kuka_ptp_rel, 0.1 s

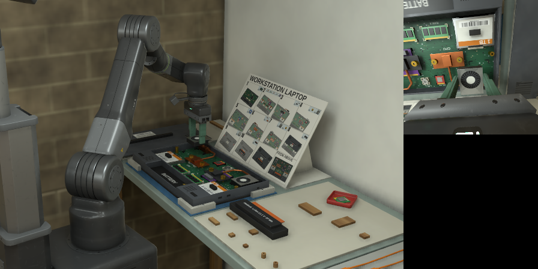R joints -33 49 64 0 67 40, 602 276 84, 0 -1 -100, 12 99 -1, 55. Torso joints 480. Base. Camera -621 -1328 827, 58 74 -34, 79 -61 1

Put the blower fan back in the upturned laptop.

PTP_REL {A1 -0.46, A2 0.69, A3 -0.84, A4 0.00, A5 0.14, A6 0.46}
GRIP(45.0)
